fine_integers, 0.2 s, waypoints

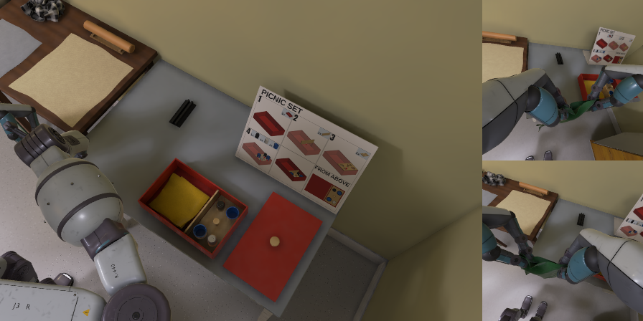R 424 -135 293, -34 32 -88, 93 0 -36, 0, tips 21 48 154, 30 64 155, 5 59 154. L 419 -34 296, -27 -67 -69, -93 -1 37, 0, tips 20 -45 153, 30 -60 154, 5 -58 153. Base. Camera 281 -810 1287, 38 23 -90, 54 -84 1
42376,-13518,29329,-19390,-18158,436,0,2051,4782,15375,2980,6360,15521,493,5936,15378,41931,-3370,29633,17883,-15329,3195,0,2034,-4491,15262,2960,-6045,15420,540,-5755,15297,0,0,0

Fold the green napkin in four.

41791,-13288,24145,-19268,-18059,897,0,2510,7947,14036,2844,4107,14539,669,5093,14870,41501,-3148,24356,17732,-15188,2952,41,2463,-7232,14182,2877,-4082,14528,669,-5034,14893,14,6,0
